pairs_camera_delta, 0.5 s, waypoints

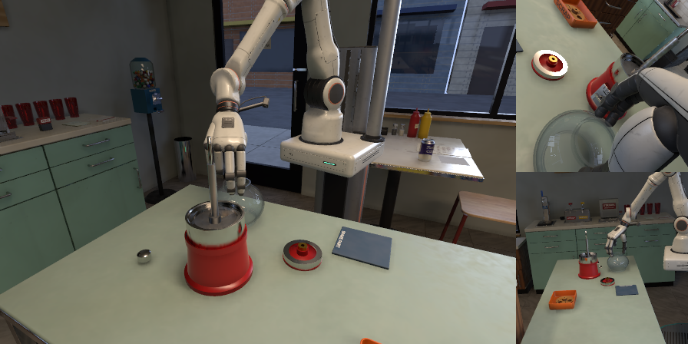R -60 27 793, 1 93 36, 4 36 -93, 78, tips 21 14 177, 33 115 179, 9 112 178, -14 57 94, -30 55 85. Base. Camera 450, -1 -93 -38

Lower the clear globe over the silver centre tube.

position x=+0 y=+0 z=+0 grip=-19 thumb thumb_x=+1 thumb_y=+14 thumb_z=-1 index index_x=+0 index_y=-9 index_z=-1 middle middle_x=+0 middle_y=-6 middle_z=-1 ring ring_x=+0 ring_y=+0 ring_z=-3 little little_x=+0 little_y=+1 little_z=-3 | base forward=+0 left=+0 turn_left=+0.0
